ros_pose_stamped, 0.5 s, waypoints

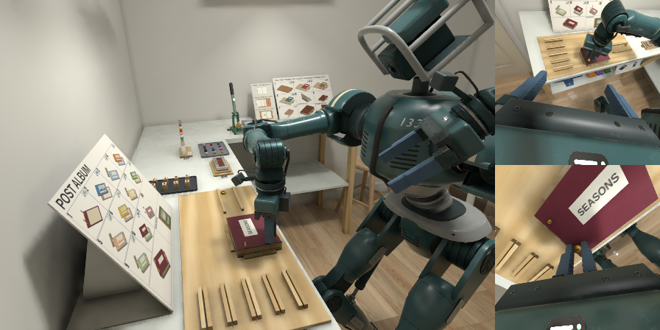R 456 -8 847, 0 0 -100, -65 -76 0, 15. L 326 198 1065, 56 -50 -66, -63 -77 4, 110. Base. Camera 737 539 1269, -36 -86 -36, -91 40 -4
right_pose: {position: {x: 0.4562, y: -0.0078, z: 0.8466}, orientation: {x: 0.939, y: -0.345, z: 0.000, w: 0.001}}
right_gripper: {position: 0.0151}
left_pose: {position: {x: 0.3259, y: 0.1976, z: 1.0652}, orientation: {x: 0.860, y: -0.299, z: 0.382, w: 0.155}}
left_gripper: {position: 0.1100}
base: {forward: 0.0000, left: 0.0000, turn_left: 0.000}

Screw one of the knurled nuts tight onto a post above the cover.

right_pose: {position: {x: 0.4566, y: -0.0071, z: 0.8473}, orientation: {x: 0.705, y: -0.709, z: 0.000, w: 0.001}}
right_gripper: {position: 0.0002}
left_pose: {position: {x: 0.3259, y: 0.1974, z: 1.0655}, orientation: {x: 0.860, y: -0.299, z: 0.382, w: 0.155}}
base: {forward: 0.0000, left: 0.0001, turn_left: 0.000}
